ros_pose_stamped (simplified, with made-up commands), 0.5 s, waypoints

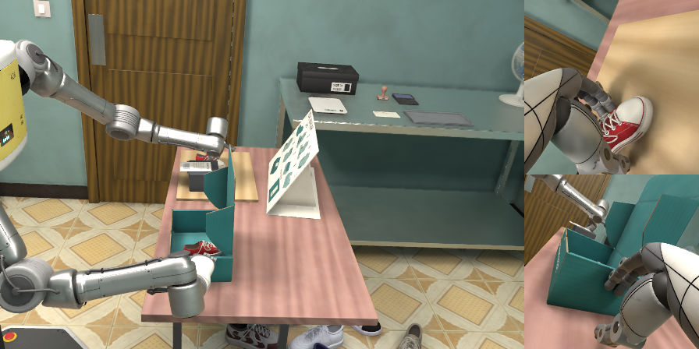R 621 -165 48, -3 56 -83, 30 80 53, 49, tips 13 18 134, 25 83 135, 6 84 135, -12 85 132. L 640 607 31, -35 13 -93, -34 -94 0, 63, tips 12 -11 134, 24 -90 135, 7 -90 135, -11 -91 131. Base. Camera 666 -1244 922, 9 89 -45, 99 -6 8
right_pose: {position: {x: 0.6210, y: -0.1649, z: 0.0484}, orientation: {x: -0.139, y: -0.946, z: -0.287, w: 0.059}}
right_gripper: {position: 0.0492}
right_thumb: {thumb_x: 0.0133, thumb_y: 0.0182, thumb_z: 0.1339}
right_index: {index_x: 0.0249, index_y: 0.0833, index_z: 0.1354}
right_middle: {middle_x: 0.0062, middle_y: 0.0838, middle_z: 0.1351}
right_ring: {ring_x: -0.0115, ring_y: 0.0845, ring_z: 0.1315}
left_pose: {position: {x: 0.6402, y: 0.6068, z: 0.0309}, orientation: {x: -0.967, y: 0.171, z: 0.187, w: 0.033}}
left_gripper: {position: 0.0628}
left_thumb: {thumb_x: 0.0121, thumb_y: -0.0111, thumb_z: 0.1342}
left_index: {index_x: 0.0245, index_y: -0.0901, index_z: 0.1352}
left_middle: {middle_x: 0.0068, middle_y: -0.0903, middle_z: 0.1354}
left_ring: {ring_x: -0.0115, ring_y: -0.0907, ring_z: 0.1310}
base: {forward: 0.0000, left: 0.0000, turn_left: 0.000}

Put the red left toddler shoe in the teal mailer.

right_pose: {position: {x: 0.6208, y: -0.1647, z: 0.0485}, orientation: {x: -0.139, y: -0.946, z: -0.287, w: 0.059}}
right_gripper: {position: 0.0494}
right_thumb: {thumb_x: 0.0130, thumb_y: 0.0181, thumb_z: 0.1337}
right_index: {index_x: 0.0250, index_y: 0.0835, index_z: 0.1355}
right_ring: {ring_x: -0.0116, ring_y: 0.0847, ring_z: 0.1315}
left_pose: {position: {x: 0.6400, y: 0.6070, z: 0.0295}, orientation: {x: -0.967, y: 0.172, z: 0.186, w: 0.032}}
left_gripper: {position: 0.0415}
left_thumb: {thumb_x: 0.0143, thumb_y: -0.0225, thumb_z: 0.1342}
left_index: {index_x: 0.0244, index_y: -0.0775, index_z: 0.1352}
left_middle: {middle_x: 0.0068, middle_y: -0.0782, middle_z: 0.1355}
left_ring: {ring_x: -0.0115, ring_y: -0.0786, ring_z: 0.1310}
